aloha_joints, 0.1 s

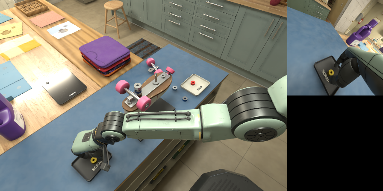R joints -41 33 46 -3 -42 4, 601 474 43, 0 0 -100, 78 62 0, 21, tips 19 30 149, 19 86 150, 8 53 85, -13 49 79. Torso joints 840. Camera 269 484 704, 49 -42 -76, -68 -74 -3
[-0.719, 0.576, 0.804, -0.046, -0.737, 0.073, 0.18, 0.019, 0.030, 0.149, 0.019, 0.086, 0.150, 0.008, 0.053, 0.085, -0.013, 0.049, 0.079, 0.840]

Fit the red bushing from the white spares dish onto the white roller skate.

[-0.717, 0.482, 1.016, -0.036, -0.856, 0.058, 0.17, 0.019, 0.029, 0.149, 0.019, 0.083, 0.150, 0.008, 0.053, 0.088, -0.013, 0.049, 0.079, 0.840]
